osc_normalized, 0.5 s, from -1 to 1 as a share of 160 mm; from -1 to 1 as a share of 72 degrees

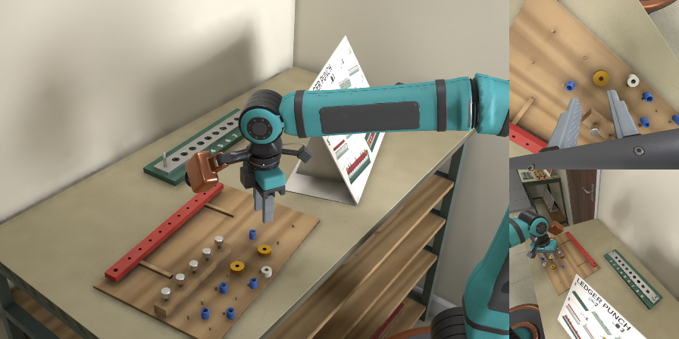R 469 219 118, 0 -1 -100, -88 48 -1, 34. Base. Camera -143 1001 878, 53 -65 -55, -78 -63 0

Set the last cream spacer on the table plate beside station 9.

[-0.218, 0.235, -0.354, 0.000, -0.002, -0.018, 0.39, 0.000, 0.000, 0.000]
